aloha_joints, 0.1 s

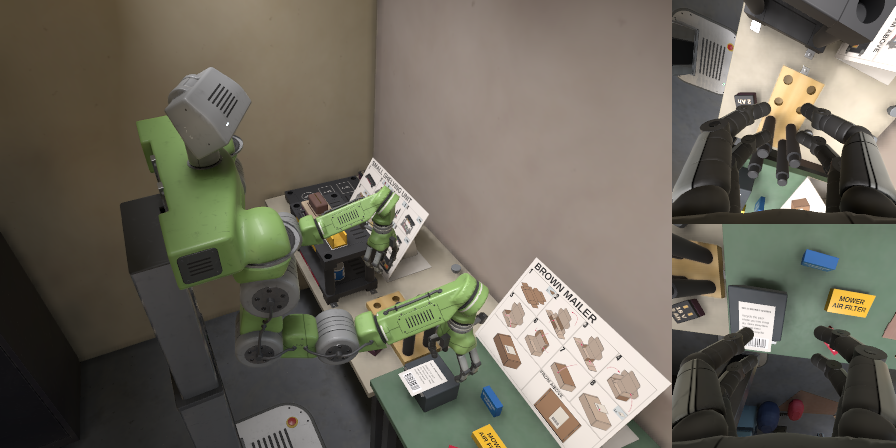R joints 15 -14 78 48 59 -147 125, 489 -307 1004, -1 1 -100, 16 -99 -1, 67, tips 19 -41 146, 18 41 146, -18 41 146, -18 -41 146. L joints -10 -9 73 43 128 136 -20, 517 121 975, 0 1 -100, 93 36 0, 32, tips 19 26 146, 18 -23 146, -18 -23 146, -18 23 146. Torso joints 796. Base. Camera -44 -844 2022, 30 72 -62, 91 -41 -3
[-0.179, -0.162, 1.273, 0.752, 2.242, 2.372, -0.344, 0.26, 0.019, 0.026, 0.146, 0.018, -0.023, 0.146, -0.018, -0.023, 0.146, -0.018, 0.023, 0.146, 0.264, -0.247, 1.359, 0.839, 1.035, -2.560, 2.184, 0.53, 0.019, -0.041, 0.146, 0.018, 0.041, 0.146, -0.018, 0.041, 0.146, -0.018, -0.041, 0.146, 0.796, 0.000, 0.000, 0.000]

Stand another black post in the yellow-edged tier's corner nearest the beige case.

[-0.296, -0.081, 1.184, 0.730, 2.293, 2.308, -0.355, 0.29, 0.019, 0.026, 0.147, 0.018, -0.026, 0.147, -0.018, -0.026, 0.147, -0.018, 0.026, 0.146, 0.264, -0.246, 1.359, 0.839, 1.037, -2.560, 2.184, 0.53, 0.019, -0.041, 0.146, 0.018, 0.042, 0.146, -0.018, 0.041, 0.146, -0.018, -0.042, 0.146, 0.796, 0.000, 0.000, 0.000]
